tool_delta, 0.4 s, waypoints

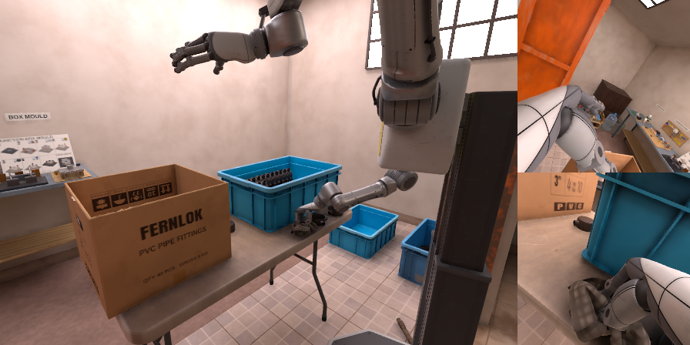R 196 590 1114, -16 97 -20, -80 -1 59, 0, tips 17 39 135, 26 53 135, 7 53 135, -11 47 60. L -151 -94 693, -73 37 58, 65 8 76, 104, tips 9 10 133, 25 -112 135, 7 -113 135, -11 -113 131. Base. Camera 612, 0 26 96, 100 1 0

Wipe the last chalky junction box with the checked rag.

R513494512501500501500t505538481i493482491m498482490r500500499 L502502504500500500500 B500500500
